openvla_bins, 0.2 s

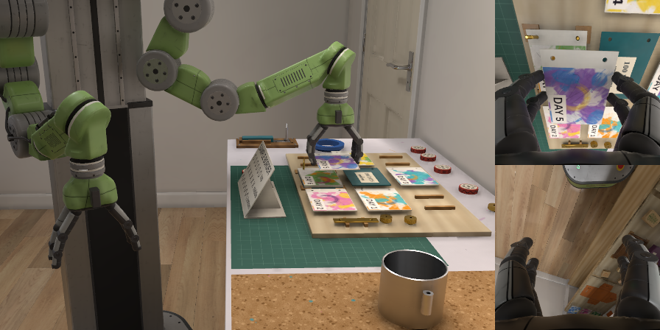R -286 158 1005, 0 95 31, 88 -14 45, 126, tips 18 -74 147, 18 74 147, -18 74 147, -18 -74 147. L 227 -19 1400, 2 95 30, 100 -3 2, 95, tips 18 56 147, 18 -55 147, -18 -55 147, -18 56 146. Base. Camera 490, 0 -95 -31

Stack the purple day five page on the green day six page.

128 128 128 128 128 128 255 128 128 128 128 128 128 128 128 128 128 128 128 109 127 139 128 128 128 163 128 128 128 128 128 128 128 128 128 128 128 128 128 128 128
